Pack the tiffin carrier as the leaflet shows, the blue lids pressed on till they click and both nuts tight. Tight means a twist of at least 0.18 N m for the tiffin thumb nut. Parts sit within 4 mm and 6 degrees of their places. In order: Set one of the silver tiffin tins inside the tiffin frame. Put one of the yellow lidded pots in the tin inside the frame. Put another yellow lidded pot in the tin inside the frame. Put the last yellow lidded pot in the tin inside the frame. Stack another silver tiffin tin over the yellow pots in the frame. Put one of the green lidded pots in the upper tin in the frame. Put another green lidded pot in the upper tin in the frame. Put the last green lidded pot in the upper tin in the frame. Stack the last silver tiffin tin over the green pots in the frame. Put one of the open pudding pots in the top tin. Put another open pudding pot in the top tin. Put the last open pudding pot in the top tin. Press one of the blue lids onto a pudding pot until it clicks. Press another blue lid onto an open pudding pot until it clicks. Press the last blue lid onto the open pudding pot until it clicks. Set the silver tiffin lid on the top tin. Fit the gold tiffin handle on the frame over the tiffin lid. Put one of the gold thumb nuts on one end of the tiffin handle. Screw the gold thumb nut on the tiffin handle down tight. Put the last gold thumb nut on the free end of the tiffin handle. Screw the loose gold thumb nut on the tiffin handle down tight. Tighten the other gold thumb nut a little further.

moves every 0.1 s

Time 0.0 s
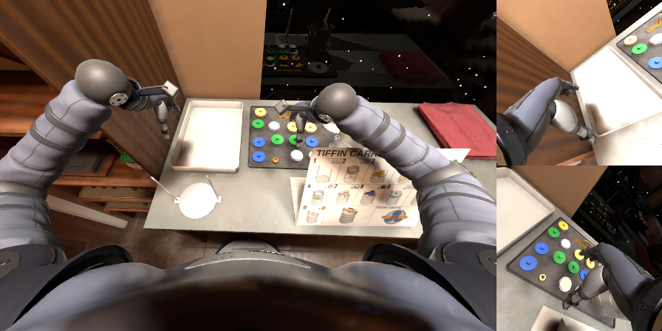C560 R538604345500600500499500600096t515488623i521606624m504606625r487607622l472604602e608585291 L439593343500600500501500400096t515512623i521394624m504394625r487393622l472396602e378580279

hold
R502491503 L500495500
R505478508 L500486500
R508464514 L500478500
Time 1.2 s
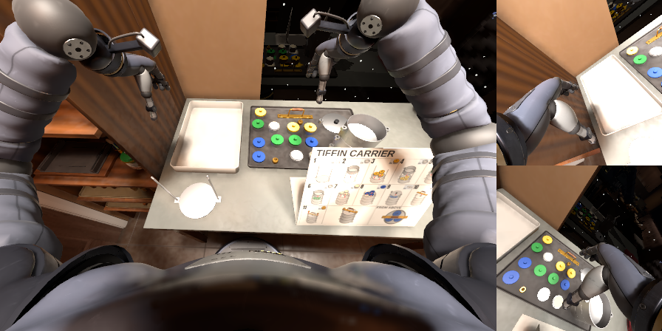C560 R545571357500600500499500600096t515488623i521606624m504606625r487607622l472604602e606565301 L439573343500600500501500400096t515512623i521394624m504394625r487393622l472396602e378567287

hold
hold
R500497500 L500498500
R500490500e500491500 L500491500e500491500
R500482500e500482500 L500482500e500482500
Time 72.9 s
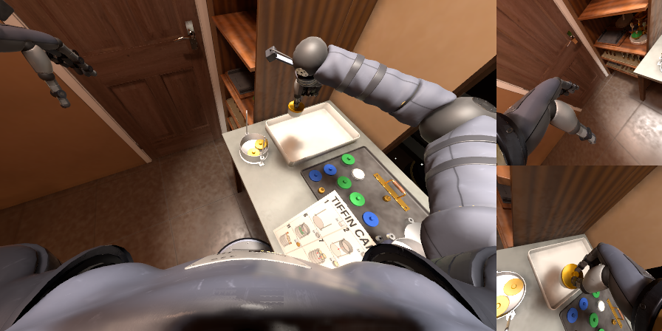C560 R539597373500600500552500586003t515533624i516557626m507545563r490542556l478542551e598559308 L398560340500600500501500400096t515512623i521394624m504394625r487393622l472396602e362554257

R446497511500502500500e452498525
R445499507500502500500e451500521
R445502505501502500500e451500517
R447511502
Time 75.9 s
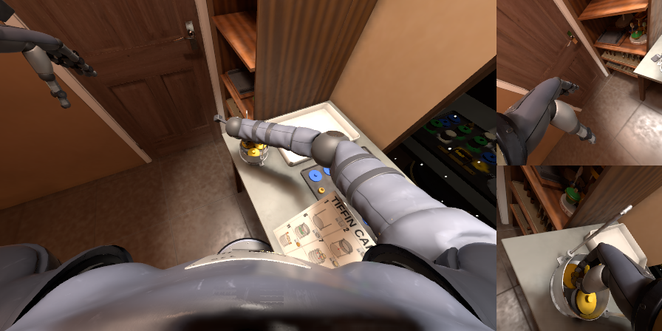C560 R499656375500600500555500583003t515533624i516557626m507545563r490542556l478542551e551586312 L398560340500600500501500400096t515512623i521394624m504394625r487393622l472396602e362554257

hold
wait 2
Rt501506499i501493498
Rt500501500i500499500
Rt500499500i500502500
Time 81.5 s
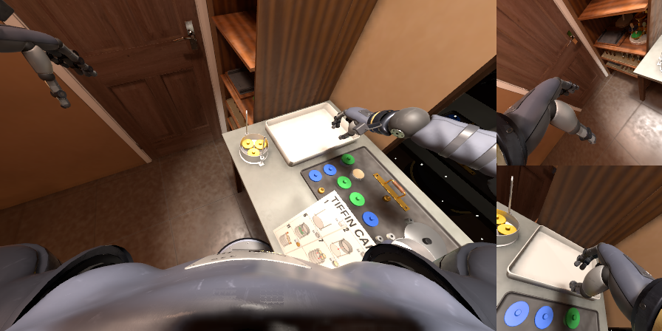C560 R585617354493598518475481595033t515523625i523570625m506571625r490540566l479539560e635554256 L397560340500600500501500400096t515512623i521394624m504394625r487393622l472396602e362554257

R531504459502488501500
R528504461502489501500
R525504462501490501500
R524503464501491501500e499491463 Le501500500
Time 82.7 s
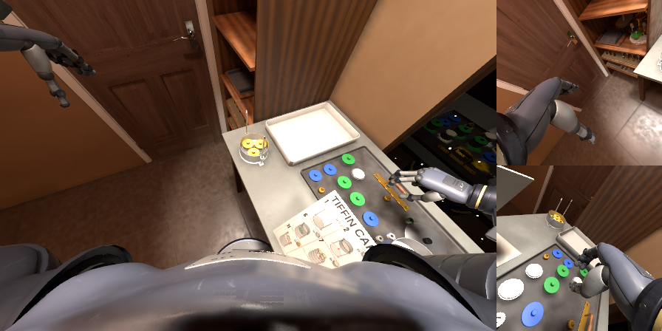C560 R617622297480596520440472575033t515523625i523570625m506571625r490540566l479539560e628551201 L398560340500600500501500400096t515512623i521394624m504394625r487393622l472396602e362554258

R521507449500492501500
R520507448500493501500
R520508447500494501500
R519508447500494501500
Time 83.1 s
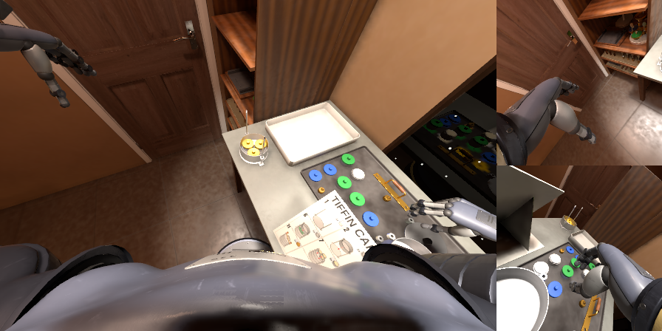C560 R625625275476595519434469569033t515523625i523570625m506571625r490540566l479539560e621554189 L397560340500600500501500400096t515512623i521394624m504394625r487393622l472396602e362554258

R518509448500494500500
R518510448499495500500
R517513449499495500500
R515515452499496501500
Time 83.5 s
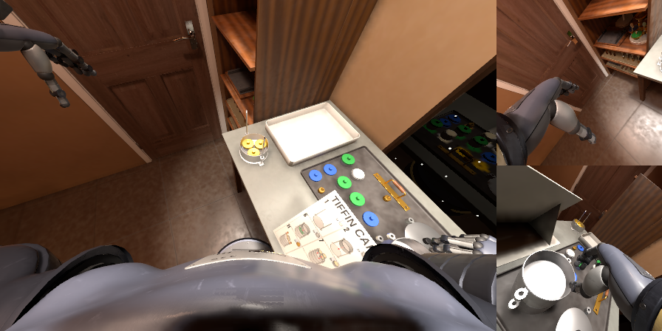C560 R632629253474595519430468564033t515523625i523570625m506571625r490540566l479539560e615555183 L398560340500600500501500400096t515512623i521394624m504394625r487393622l472396602e362554258

R511517464499497500500
R507519480e502505503
R503515492
hold
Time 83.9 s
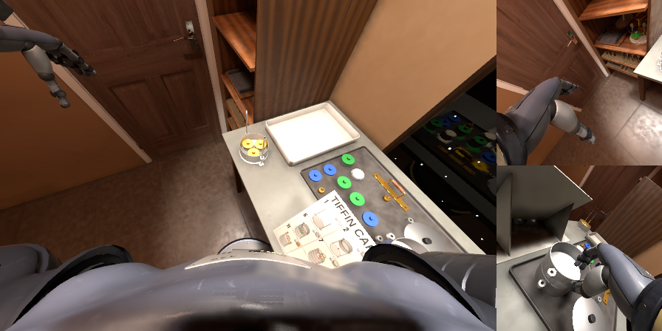C559 R635636242473595518428468562033t515523625i523570625m506571625r490540566l479539560e615558183 L397560340500600500501500400096t515512623i521394624m504394625r487393622l472396602e362554257

hold
hold
hold
hold
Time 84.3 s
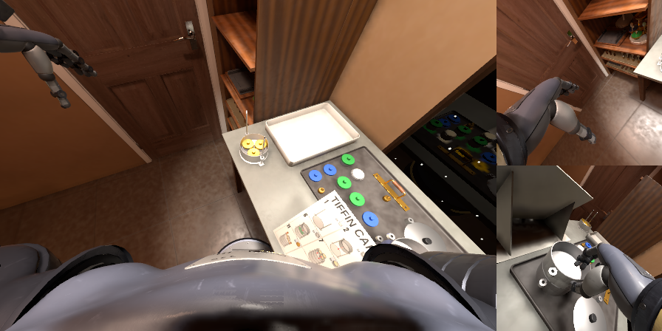C559 R635637242473595517428468562033t515523625i523570625m506571625r490540566l479539560e615558183 L397560340500600500501500400096t515512623i521394624m504394625r487393622l472396602e362554257

R501502500t500502500i500499500m500499500
R501509499t500506500i500495500m500495500
R501516498500499501500
R501519499t500506500i500495500m500495500
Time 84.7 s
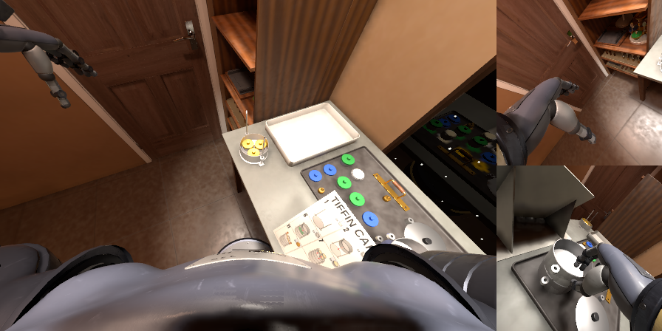C560 R635640242473595517428468561025t515528625i523567625m506567625r490540566l479539560e616561184 L398560340500600500501500400096t515512623i521394624m504394625r487393622l472396602e362554257

R501518500t500505500i500495500m500495500
R500517500t500504500i500495500m500495500
R500514500t500505500i500495500m500495500
R500508500t500505500i500495500m500495500
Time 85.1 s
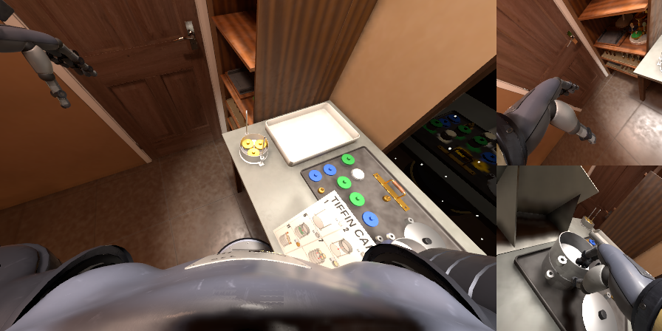C560 R635647242472595517428468561013t515533625i524561625m506561625r490540566l479539560e616565186 L397560340500600500501500400096t515512623i521394624m504394625r487393622l472396602e362554257

Rt500505500i500495500m500495500
Rt500505500i500495500m500495500
Rt500505500i500495500m500495500
Rt500500499i500494500m500497500
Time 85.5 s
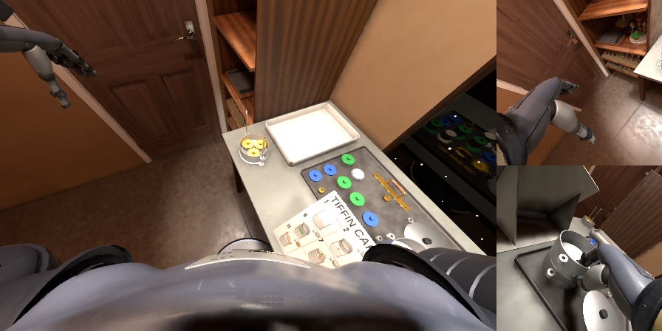C560 R636648242472595517428468561004t515537625i524555626m506556626r490540566l479539560e616566187 L397560340500600500501500400096t515512623i521394624m504394625r487393622l472396602e362554257

Rt501509497i499497499m500496498l500500499
Rt503525489i498490495m499489493r500500497l500500498
Rt505538480i496485491m499482489l501500497
Rt506540477i496482490m499480488r500500497
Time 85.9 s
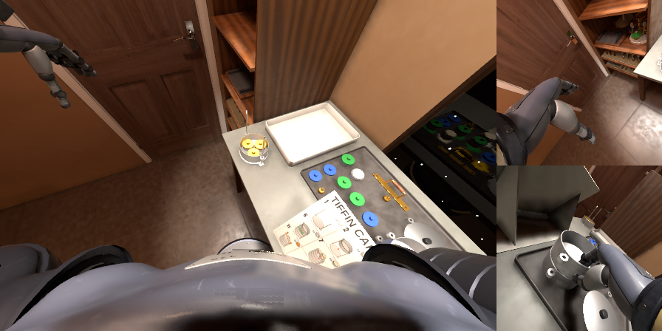C560 R635648242472595517428468561000t514541624i523552625m505555625r490540564l479539558e616566187 L397560340500600500501500400096t515512623i521394624m504394625r487393622l472396602e362554257

Rt507538478m499480488r500500497l501501497
Rr500500497
R500497500r500500497l500500498
R500486500r500500497l500500498
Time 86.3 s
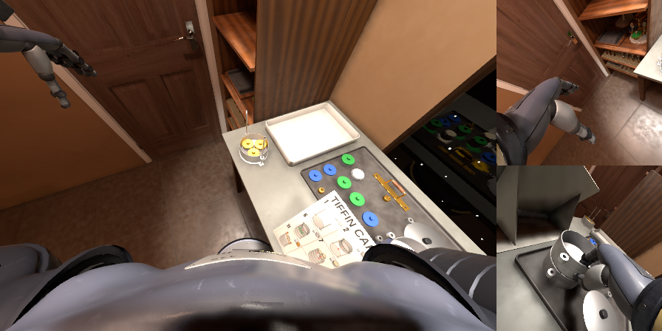C560 R636648242473595517428468561000t514542623i522552625m507555625r490540561l479540555e616566187 L397560340500600500501500400096t515512623i521394624m504394625r487393622l472396602e362554257

R499474502
R496464511m498479487r500501497l500501498e500477494
R494458521
R491460533
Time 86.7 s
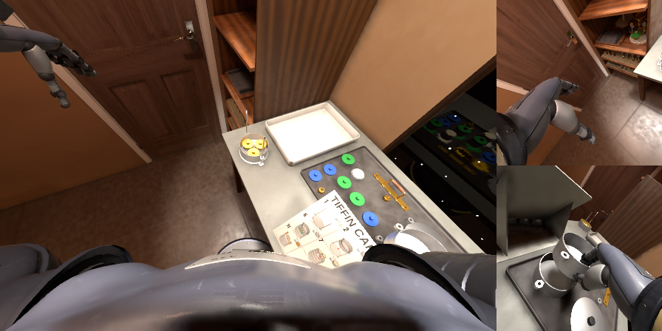C559 R635636245473595517428468561000t515542623i522553625m506555625r490540558l479540553e616557184 L397560340500600500501500400096t515512623i521394624m504394625r487393622l472396602e362554258

R489465541t506536479i497480490r500501499l500501498
R487471546
R486474547
R485477548r499501499
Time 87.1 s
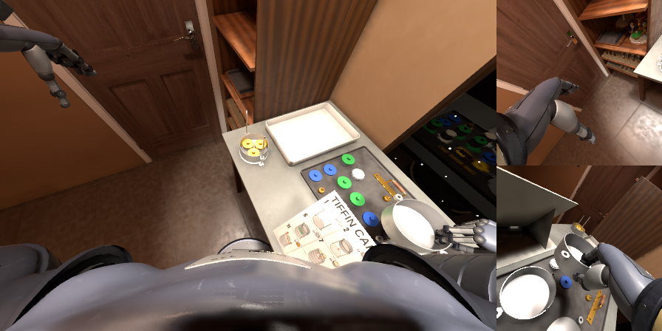C560 R629621265473595516428469561000t515542623i522554625m506554625r490541557l478541551e619552188 L397560340500600500501500400096t515512623i521394624m504394625r487393622l472396602e362554257

R483479548
R482481548
R481482549501499500500
R480483549
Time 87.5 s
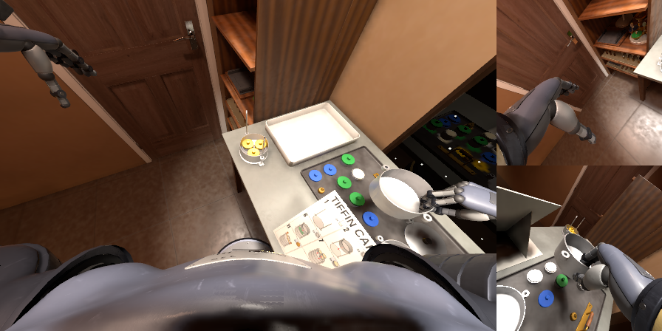C560 R622613286473595516427469561000t515542623i522554625m506554625r490542556l478541551e626551197 L398560340500600500501500400096t515512623i521394624m504394625r487393622l472396602e362554257

R479484548
R478485548
R476485548501500501500
R474486547
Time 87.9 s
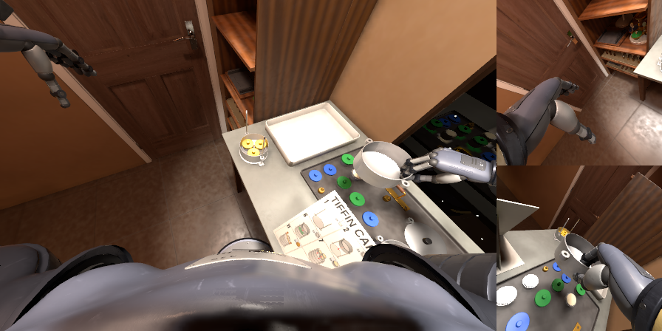C560 R612606307473595516427469560000t515542623i522554625m506554625r490542556l478541551e633550212 L397560340500600500501500400096t515512623i521394624m504394625r487393622l472396602e362554257

R473487546
R471488545501499500500
R470488544
R468489543
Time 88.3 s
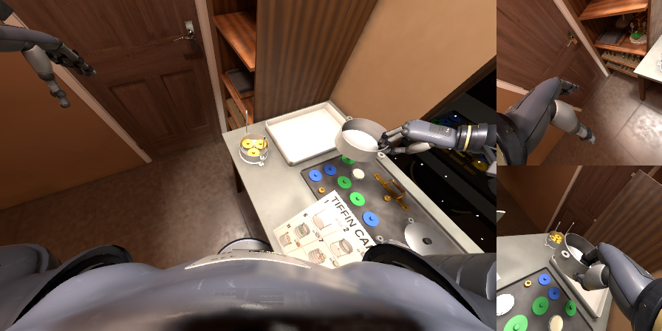C560 R601602324472595516426469560000t515542623i522554625m506554625r490542556l478541551e637550230 L397560340500600500501500400096t515512623i521394624m504394625r487393622l472396602e362554257

R465490541
R463491539
R461491537501499500500
R458492535
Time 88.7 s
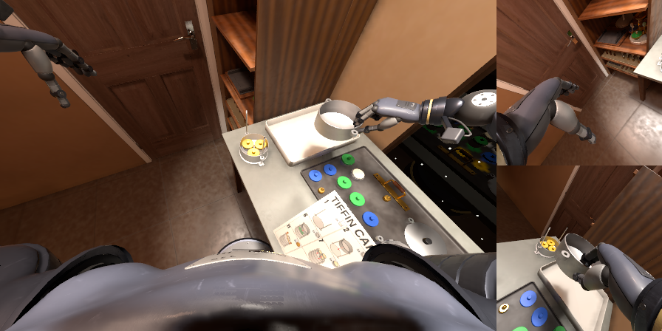C560 R584598343473595515425469559000t515542623i522554625m506554625r490542556l478541551e637549248 L397560340500600500501500400096t515512623i521394624m504394625r487393622l472396602e362554257

R456493533t505535479r500501500
R454494529e491497542
R452494525501499501500e489495540
R450496521e486493539 Le500498500
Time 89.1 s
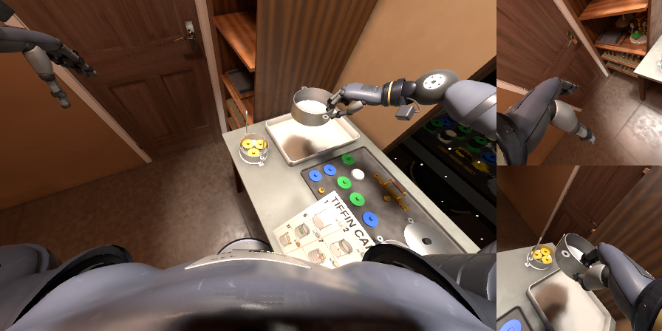C560 R564596356472595515425469558000t515542623i522554625m506554625r490543556l478541551e632549267 L397561340500600500501500400096t515512623i521394624m504394625r487393622l472396602e362554257

R449497518e484493537
R447498514e482493536
R446500510500500500500e479490536
R446506505500499500500e477489535
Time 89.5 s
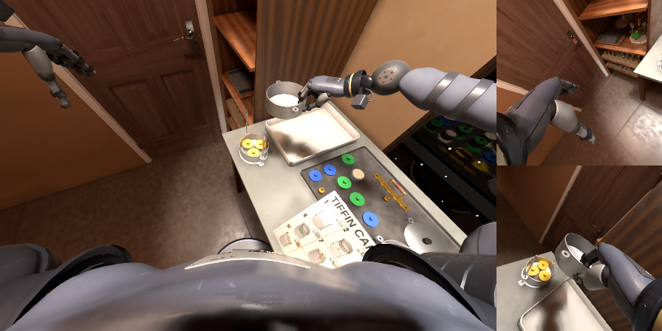C560 R542595363472595515425469558000t515542623i522554625m506554625r490543556l478541551e624544283 L397560340500600500501500400096t515512623i521394624m504394625r487393622l472396602e362554257

R449513502e476488532
R456522499t504535480e476492529
R465528498e476495526
R480527498
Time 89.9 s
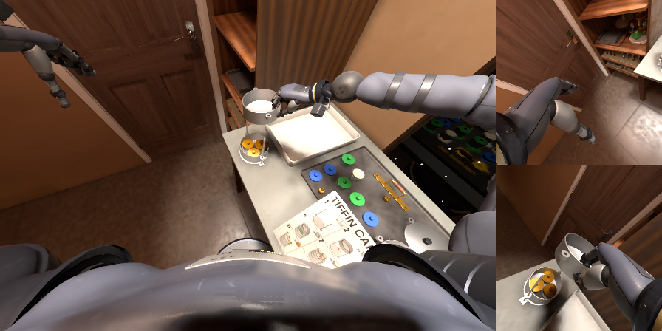C560 R523604363472595514424469557000t515542623i522554625m506554625r490543556l478541551e614541296 L398560340500600500501500400096t515512623i521394624m504394625r487393622l472396602e362554257

R493521499
R501511499
hold
R501499499
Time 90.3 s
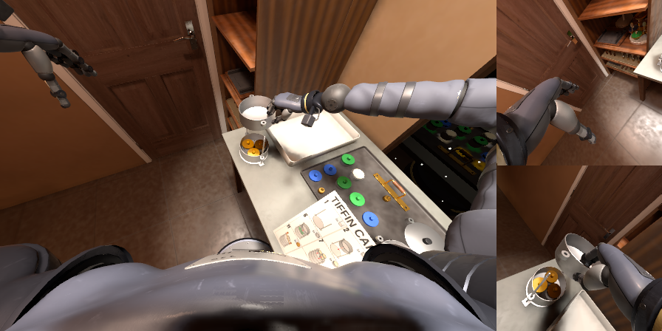C560 R521610363472595515424469557000t515542623i522554625m506554625r490543556l478541551e612542298 L397560340500600500501500400096t515512623i521394624m504394625r487393622l472396602e362554257

hold
hold
hold
R500499500501500501500
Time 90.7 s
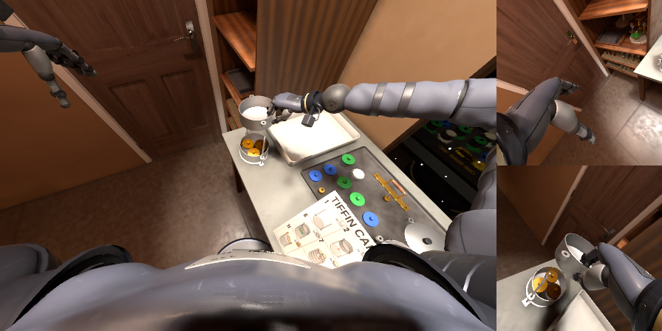C560 R521610363472595515424469557000t515542623i522554625m506554625r490543556l478541551e612542298 L398560340500600500501500400096t515512623i521394624m504394625r487393622l472396602e362554257

hold
hold
R501501499501497501500t503534481m499480487
R501502499501493501500e505520496
